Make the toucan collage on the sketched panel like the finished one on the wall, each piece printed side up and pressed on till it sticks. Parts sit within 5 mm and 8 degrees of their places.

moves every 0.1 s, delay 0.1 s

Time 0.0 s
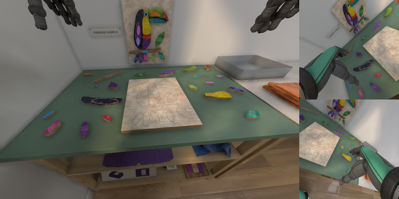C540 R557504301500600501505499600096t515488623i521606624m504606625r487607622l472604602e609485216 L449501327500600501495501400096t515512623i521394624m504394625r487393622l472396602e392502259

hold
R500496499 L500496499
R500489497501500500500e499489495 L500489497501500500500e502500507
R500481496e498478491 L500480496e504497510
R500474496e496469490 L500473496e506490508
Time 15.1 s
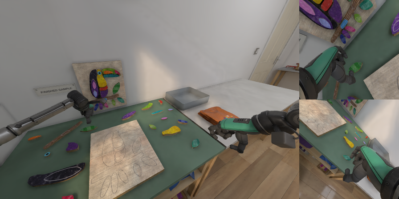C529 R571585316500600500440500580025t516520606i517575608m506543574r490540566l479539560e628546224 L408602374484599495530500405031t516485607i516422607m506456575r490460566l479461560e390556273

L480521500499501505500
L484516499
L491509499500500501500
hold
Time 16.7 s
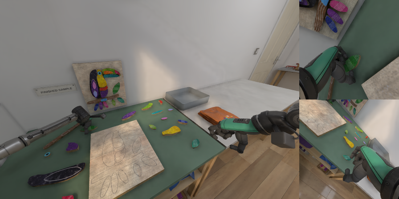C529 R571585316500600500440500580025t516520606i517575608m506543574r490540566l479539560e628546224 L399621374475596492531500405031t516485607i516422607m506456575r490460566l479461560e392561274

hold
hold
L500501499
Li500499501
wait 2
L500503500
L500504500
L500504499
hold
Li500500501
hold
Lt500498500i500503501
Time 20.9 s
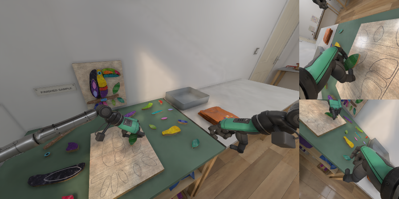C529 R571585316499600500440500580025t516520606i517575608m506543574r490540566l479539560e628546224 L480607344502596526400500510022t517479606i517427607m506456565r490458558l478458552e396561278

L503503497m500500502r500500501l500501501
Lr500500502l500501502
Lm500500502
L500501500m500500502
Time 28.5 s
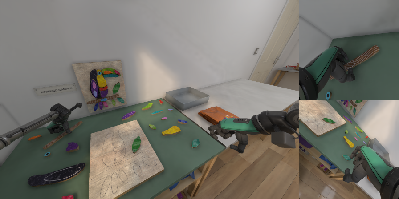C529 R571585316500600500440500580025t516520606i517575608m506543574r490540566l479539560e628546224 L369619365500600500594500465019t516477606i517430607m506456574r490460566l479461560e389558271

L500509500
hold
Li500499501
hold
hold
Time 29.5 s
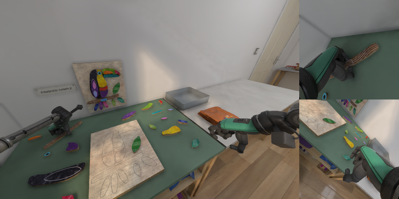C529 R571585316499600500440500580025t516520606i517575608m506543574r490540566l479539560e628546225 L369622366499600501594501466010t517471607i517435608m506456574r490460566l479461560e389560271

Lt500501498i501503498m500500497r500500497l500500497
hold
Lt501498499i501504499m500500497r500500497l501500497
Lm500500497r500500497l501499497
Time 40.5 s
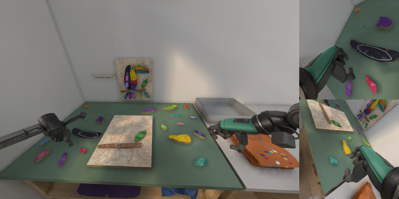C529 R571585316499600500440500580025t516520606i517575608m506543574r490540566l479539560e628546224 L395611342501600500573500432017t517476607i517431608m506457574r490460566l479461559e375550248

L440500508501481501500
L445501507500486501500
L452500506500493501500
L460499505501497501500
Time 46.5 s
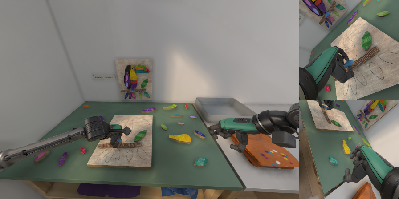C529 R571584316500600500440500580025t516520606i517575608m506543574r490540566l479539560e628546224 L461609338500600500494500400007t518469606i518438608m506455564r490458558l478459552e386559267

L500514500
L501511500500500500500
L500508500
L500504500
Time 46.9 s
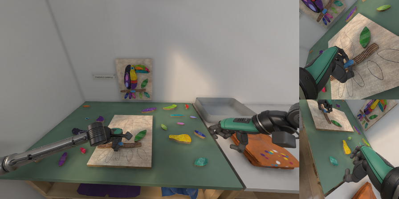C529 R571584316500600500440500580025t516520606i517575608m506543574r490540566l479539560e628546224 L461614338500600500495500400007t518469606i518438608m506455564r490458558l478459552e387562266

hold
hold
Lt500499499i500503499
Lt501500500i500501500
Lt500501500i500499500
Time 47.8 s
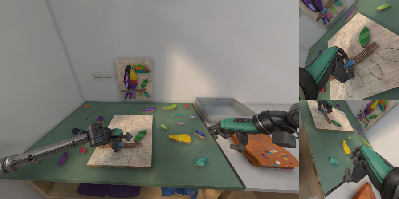C529 R571584316500600500440500580025t516520606i517575608m506543574r490540566l479539560e628546224 L461615338500600500494500400011t518472607i518436607m506455564r490458558l478459552e387562266

Lm500501504r500501503l500500502
Lt500500499m500500506r500501504l500500503
Lm500500506l500500503
L500495500m500500505l501503504
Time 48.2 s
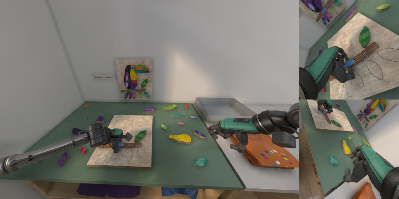C529 R571584316500600500440500580025t516520606i517575608m506543574r490540566l479539560e628546224 L461615338500600500494500400014t517474606i517433607m506456569r490459561l478459555e387562266

L500487500m500501504r500500502l501502503
L499486495r500500502l501501503
L499493486r500500502
L499501484r500500502l500500502
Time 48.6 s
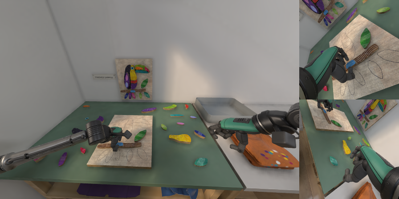C529 R571584316499600500440500580025t516520606i517575608m506543574r490540566l479539560e628546224 L460611337500600500494500400014t517474606i517433607m506457574r490459563l479461558e386561266

L499505490r500500502l500500501
L500505497
L500504500r500501501
L500503500
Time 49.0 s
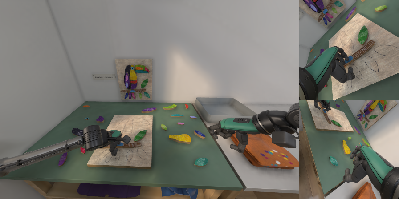C529 R571584316500600500440500580025t516520606i517575608m506543574r490540566l479539560e628546224 L460613333500600500494500400013t517474606i517433607m506457574r490459565l479461560e385561264

L500503500i500500501
L500504499
hold
L500503499i500499502
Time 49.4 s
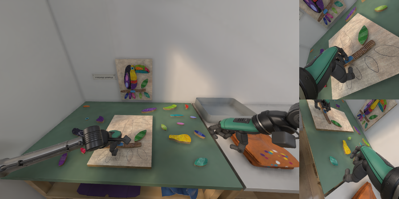C529 R571584316499600500440500580025t516520606i517575608m506543574r490540566l479539560e628546225 L460613334500600501495501400013t517474606i517434607m506457574r490460566l479461560e385561264

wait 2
L500497499t499504500i498493502
L498490499i498492502
L488487499500503500500i498492501e491486491
L475489496500508500500i500499499
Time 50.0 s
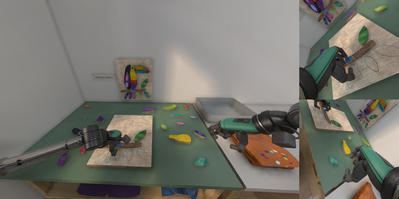C529 R571585316500600500440500580025t516520606i517575608m506543574r490540566l479539560e628546224 L460612333500600500494500400019t517477606i517428609m506457574r490460566l479461560e384560264

L462494493499519500500i500502499
L455499492499528500500
L452500493499532499500
L453501494500531499500
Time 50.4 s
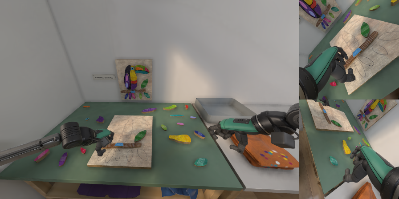C529 R571585316499600500440500580025t516520606i517575608m506543574r490540566l479539560e628546225 L446610331499600499470499405020t517478606i517428608m506457574r490460566l479461560e376551251

L454502495500530499500
L454503494500530499500
L454502494500530499500
L451502493500532499500
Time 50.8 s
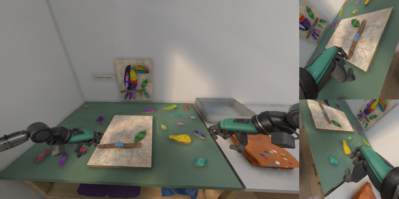C529 R571585316499600500440500580025t516520606i517575608m506543574r490540566l479539560e628546225 L427611329499600499433499426020t517478606i517428608m506457574r490460566l479461560e372543240

L451503493500533499500
L455502493500526499500
L462502494500516500500
L469501495500507500500
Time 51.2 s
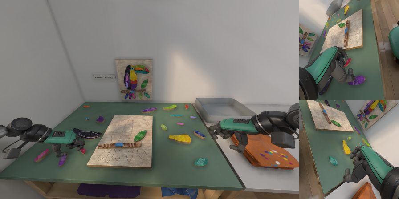C529 R571585316499600500440500580025t516520606i517575608m506543574r490540566l479539560e628546224 L407612326500600500408500460020t517478606i517428608m506457574r490460566l479461560e372543239

L476501496
L486500497
hold
hold
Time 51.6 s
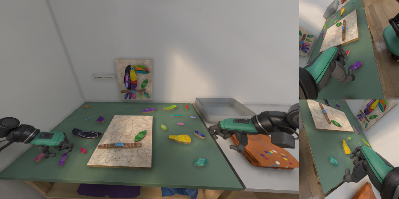C529 R571585316499600500440500580025t516520606i517575608m506543574r490540566l479539560e628546225 L396612325500600500406500465020t517478606i517428608m506457574r490460566l479461560e372543239

hold
hold
L499510500500502500500
L499520499500503501500
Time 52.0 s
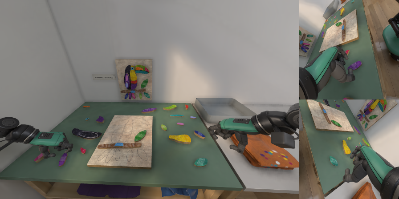C529 R571585316499600500440500580025t516520606i517575608m506543574r490540566l479539560e628546224 L396612325500600500406500465020t517478606i517428608m506457574r490460566l479461560e372543239

L499523499
L500519500500501500500
L500514500
L500509499
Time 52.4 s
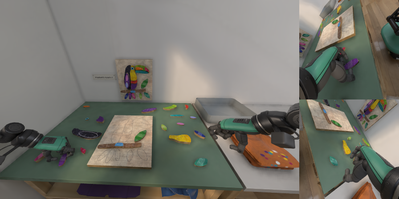C529 R571585316500600500440500580025t516520606i517575608m506543574r490540566l479539560e628546224 L396620325500600500405500468020t517478606i517428608m506457574r490460566l479461560e373546241

hold
hold
Lt500498500i500502500
Lt501492500i501508500
Lt501489500i501511500
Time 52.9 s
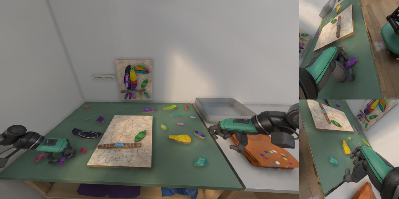C529 R571585316499600500440500580025t516520606i517575608m506543574r490540566l479539560e628546225 L396622325500600500405500468020t517477606i517429607m506457574r490460566l479461560e373547242

Lt501490500i501510501
Lt500498500i500499500
Lt500503499i501501499m500500499r500499499l500500499
Lt500502498i501503498m500500497r500500497l501500497
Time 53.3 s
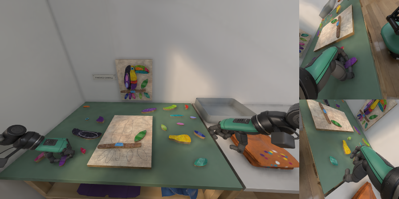C529 R571585316499600500440500580025t516520606i517575608m506543574r490540566l479539560e628546225 L396622325500600500405500468010t517471608i517435608m506457574r490460566l479461560e373547242

Lt500500499i501506499
Lt500497499i500504499m500500497r500500497l501500497
Li500503500m500500497r500500497l500500498
L500500500t500496499m500500497r500500497l500500498
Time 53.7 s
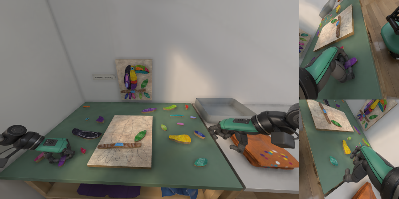C529 R571585316499600500440500580025t516520606i517575608m506543574r490540566l479539560e628546225 L396622325500600500405500468011t517473606i518437607m506457571r490460563l479461557e373547242

L500494500t500497499i500504499m500500497r500500497l500500498
L502487502m500500497l500499498
L512483508500496500500
L524482515500491500500m500499498r500499499l500499499
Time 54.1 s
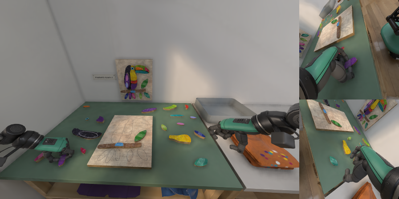C529 R571585316500600500440500580025t516520606i517575608m506543574r490540566l479539560e628546224 L396620325500600500405500468010t517471606i518436608m506457567r490460559l479461554e373546241

L536485524500483500500
L544488532501475501500
L549490536501470501500r499499499l500499499
L552489536501467500500e506506520
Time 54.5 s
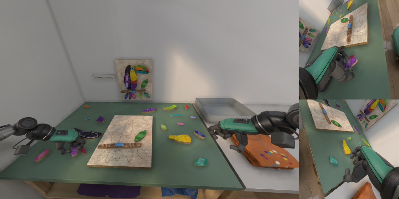C529 R571585316500600500440500580025t516520606i517575608m506543574r490540566l479539560e628546225 L407615332500600499412499452011t517471606i518436608m506456565r491459558l479460553e373547244

L553489533501466500500e509506526
L553490530501467500500
L555491526501466501500
L556491524501464501500
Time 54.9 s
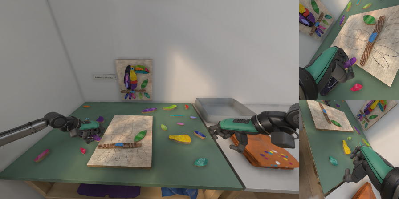C529 R571585316500600500440500580025t516520606i517575608m506543574r490540566l479539560e628546225 L431610347500600499447499415011t517471606i518436608m506456565r490459558l478459552e377550254

L559490522501462501500
L562490518502460501500
L563490512502459501500e555514556
L563491507501458501500e565510553
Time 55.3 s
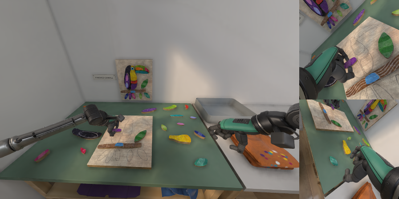C529 R571585316500600500440500580025t516520606i517575608m506543574r490540566l479539560e628546224 L455606356500600499498499400011t517471606i518436608m506456565r490459558l478459552e391558273

L558492502501461502500
L552493497500466502500
L541497497500476501500
L531499500500486501500
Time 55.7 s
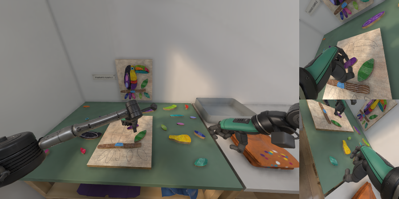C529 R571585316500600500440500580025t516520606i517575608m506543574r490540566l479539560e628546224 L479603357500600500550500414011t517471606i518436608m506456565r490459558l478459552e417561291

L518501501500494501500
L508501500500498500500
hold
hold
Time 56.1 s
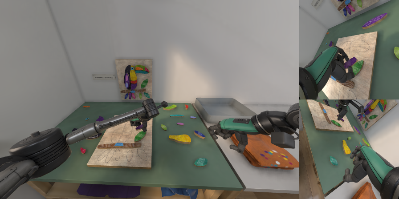C529 R571585316500600500440500580025t516520606i517575608m506543574r490540566l479539560e628546224 L488603357499600500561500421011t517471606i518436608m506456565r490459558l478459552e429562295

hold
B500498504
B499493513
B499485526
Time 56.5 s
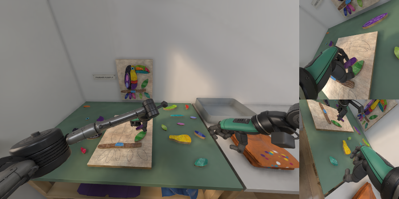C529 R571585316500600500440500580025t516520606i517575608m506543574r490540566l479539560e628546224 L488603357500600500561500421011t517471606i518436608m506456565r490459558l478459552e429562295

B498477539
B498470550
B498465559
B499460567
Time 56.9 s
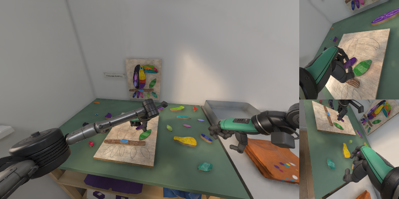C529 R571585316500600500440500580025t516520606i517575608m506543574r490540566l479539560e626546222 L488603357500600500561500421011t517471606i518436608m506456565r490459558l478459552e429562297

B499457574
B499455578
B498454580
B498453580
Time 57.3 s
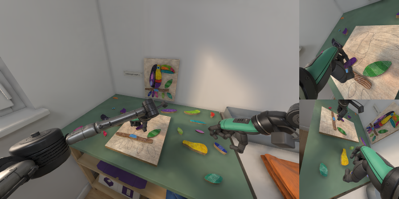C529 R571585316500600500440500580025t516520606i517575608m506543574r490540566l479539560e626546221 L488603357500600500561500421011t517471606i518436608m506456565r490459558l478459552e429562297

B498454579
B499456574
B499460568
B499465559
